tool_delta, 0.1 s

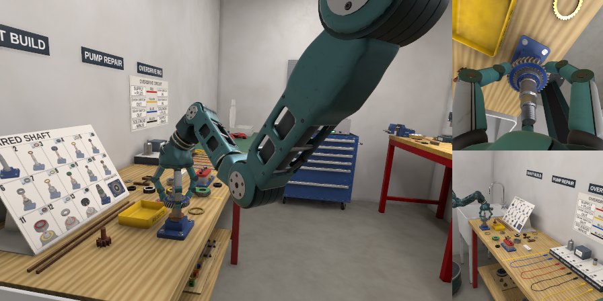R -131 283 725, 0 100 0, 97 0 -26, 67, tips 0 -39 152, 36 21 152, -38 22 152. Base. Camera 381, 1 19 98, 100 -4 0

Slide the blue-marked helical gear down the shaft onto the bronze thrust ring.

R499499515500500500485t500536484i451477471m550476472
